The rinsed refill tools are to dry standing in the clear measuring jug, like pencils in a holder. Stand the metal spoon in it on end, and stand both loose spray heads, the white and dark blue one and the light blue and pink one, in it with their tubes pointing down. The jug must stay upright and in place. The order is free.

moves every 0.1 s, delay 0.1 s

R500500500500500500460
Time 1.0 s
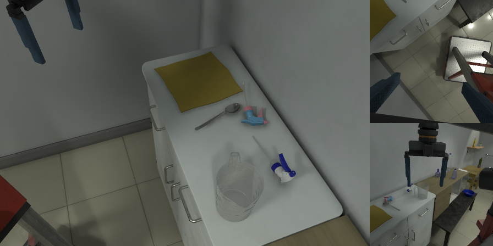C552 R423624401501600500457500410128e380576309

R504504500501498499460
R510511500502496497460
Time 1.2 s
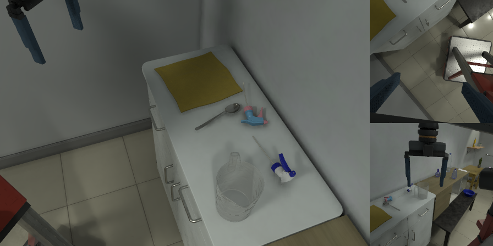C552 R424625401501600500458501409122e380576308

R521522501503492494460
R532533504504487491460
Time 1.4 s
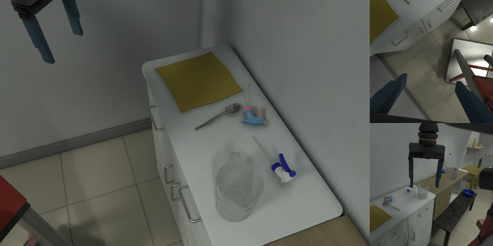C552 R426628401503600502461503408090e379576308

R541540506505484489460
R546541508505483489460
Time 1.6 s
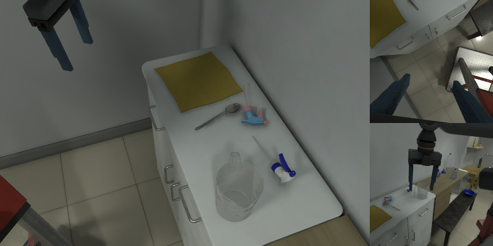C552 R436638403512599506474509404088e379576306

R548540510504483488460
R550539511503484487460
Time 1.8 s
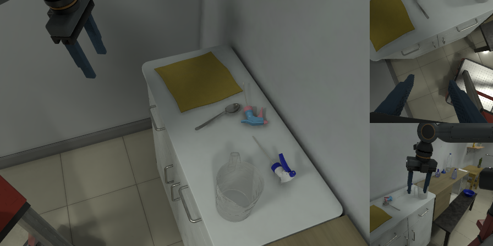C552 R446646405518598511487513402050e380576307

R550537511502484487481
R551537512501484488500
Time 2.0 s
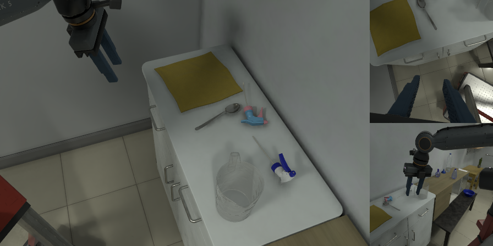C552 R456654407525596514500515401048e382576309

R551536512500485488500
R552536511500486488500
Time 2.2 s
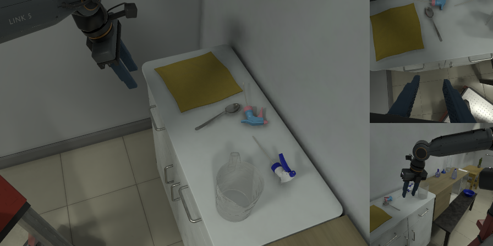C552 R464660409529594517509514401040e384577311

R551536511500486488500
R551536511499486488500
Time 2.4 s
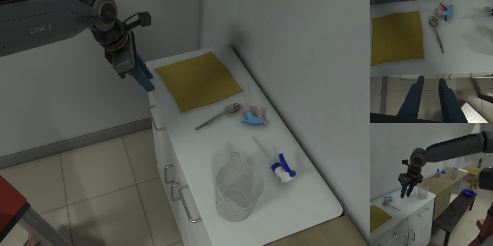C552 R475667411535592519520513403031e388578315

R550536511499486489500
R549537511499487489500
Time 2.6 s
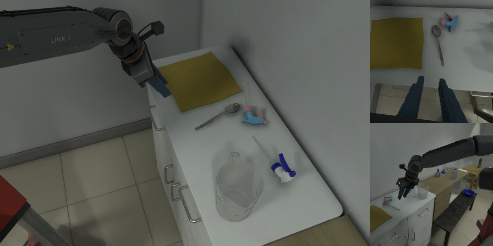C552 R488677414540589523534509406031e395581321

R549539509499488490500
R547540509498489490500
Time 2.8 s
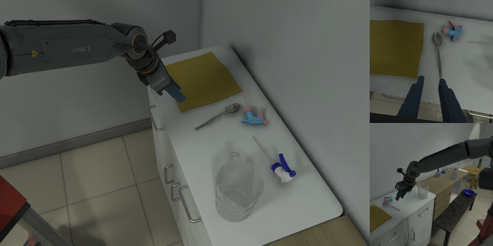C552 R498685416544586525543505410031e401584326

R544541509498490491500
R541542510499491493500
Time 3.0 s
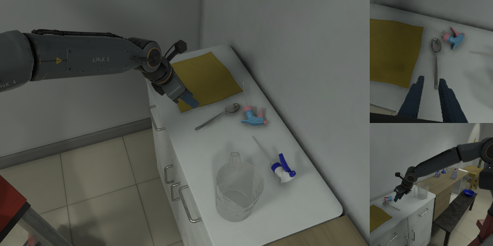C552 R505691417547584527548501412031e405586328

R533537508500494495500
R522527506500497497500
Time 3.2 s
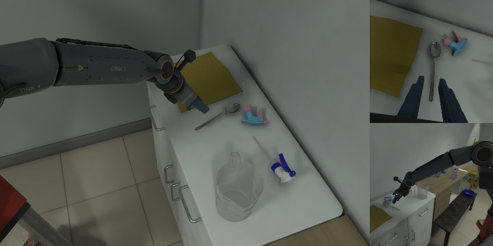C552 R513700419548583529553499415031e411590333

R510515504500499498500
R505506501
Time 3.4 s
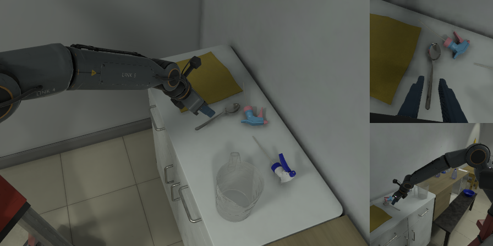C552 R517706420549582529555497416031e417594337

R501500500
hold
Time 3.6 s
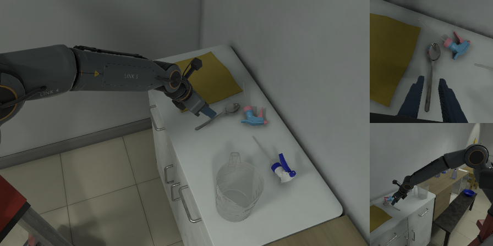C552 R517706420549582529554497416031e417594337

hold
R504506502
R510516506501499500500
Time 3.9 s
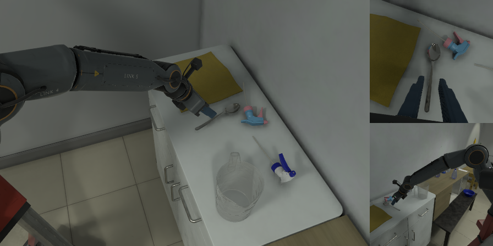C552 R517706420549582529554497416031e417595337

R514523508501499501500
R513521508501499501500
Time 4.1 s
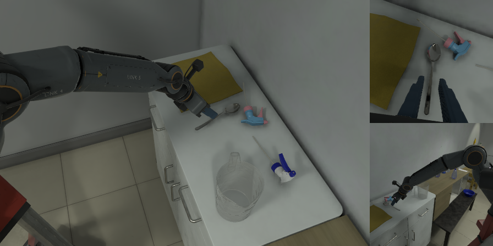C552 R520710422549582530555498417031e421598340

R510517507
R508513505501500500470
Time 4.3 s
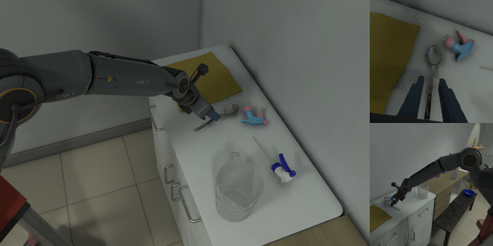C552 R522713423548582531555499417031e422600341

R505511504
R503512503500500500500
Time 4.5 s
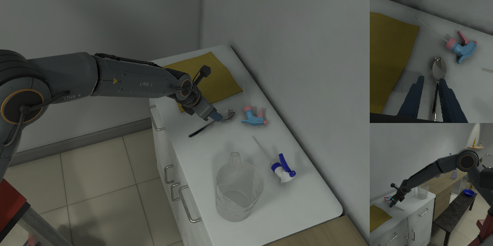C552 R524715424549582531555499417031e425602342

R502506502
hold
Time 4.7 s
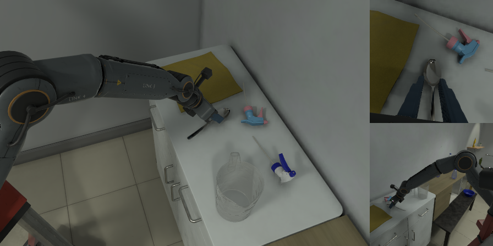C552 R525717425549582531555499417016e425603343

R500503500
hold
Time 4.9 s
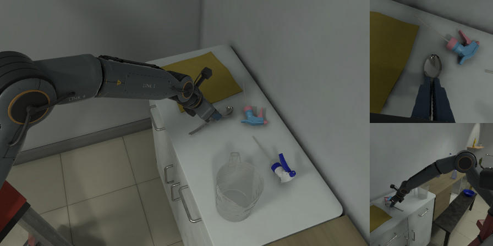C552 R525717425549581532556499417006e425603343

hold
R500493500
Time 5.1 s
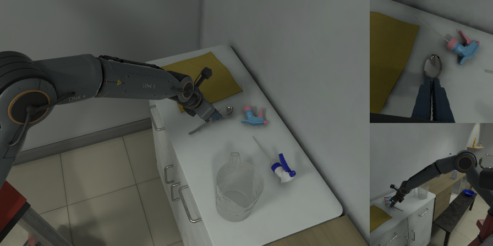C552 R525717425549581532556499417006e425603343

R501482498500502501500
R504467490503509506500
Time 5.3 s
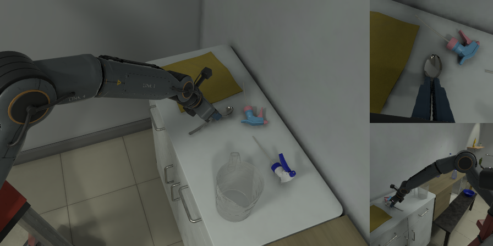C552 R525716425549582531555499417006e424602342

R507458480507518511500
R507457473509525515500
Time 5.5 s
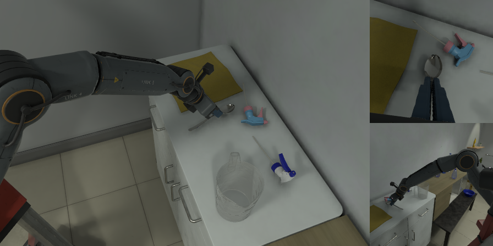C552 R526708422547583530548504412006e423599339

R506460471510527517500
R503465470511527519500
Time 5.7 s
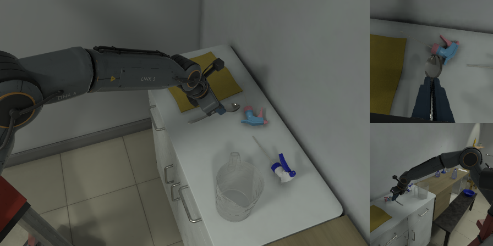C552 R527700416543586527529515406006e422596335

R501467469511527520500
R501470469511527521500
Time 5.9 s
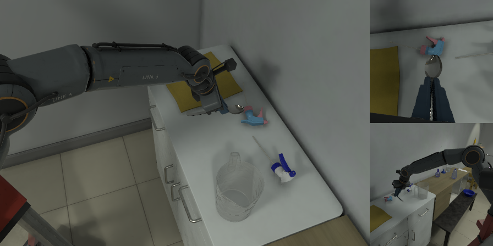C552 R528692410536589527507526404006e422594330

R501472469511526522500
R500473469511525522500
